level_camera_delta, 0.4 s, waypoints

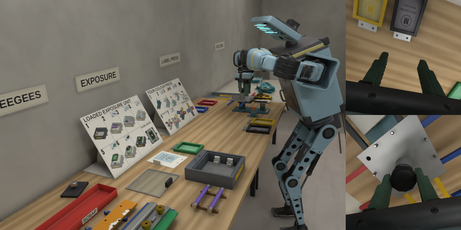R 470 455 1901, 0 100 0, -78 0 -62, 41. L 405 384 1515, 0 100 0, -41 0 -91, 52. Base. Camera 609, -2 31 95, 100 6 0

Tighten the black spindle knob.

R499500499499600500493 L500500500 B500500500
